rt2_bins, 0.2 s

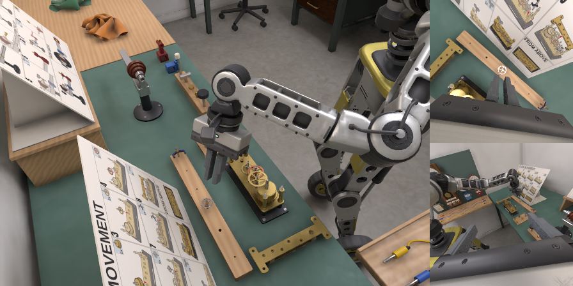R 411 -125 1195, -6 93 -35, 100 7 1, 110. L 529 376 962, 24 32 -92, 80 -61 0, 11. Base. Camera 505 816 1536, 2 -68 -73, -100 4 -6

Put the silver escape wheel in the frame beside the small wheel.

0 128 128 128 128 128 128 0 132 129 119 128 128 131 231 128 128 128
